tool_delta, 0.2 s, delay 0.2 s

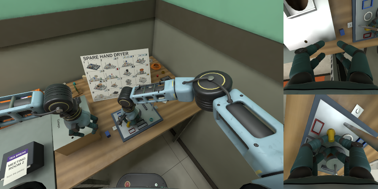R -63 596 294, 0 100 0, -86 0 51, 11, tips 19 -12 130, 19 15 131, -19 6 128, -19 -6 128. L -237 478 192, 0 100 -1, 97 0 26, 29, tips 19 23 131, 19 -22 131, -19 -23 131, -19 23 131. Base. Camera 1460, 0 78 63, 100 0 0

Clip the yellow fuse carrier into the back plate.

R505500498500500500489t500509496i500486494m500493496r500507496 L500500500500500500499t500500500i500500500m500500500r500500500 B500500500
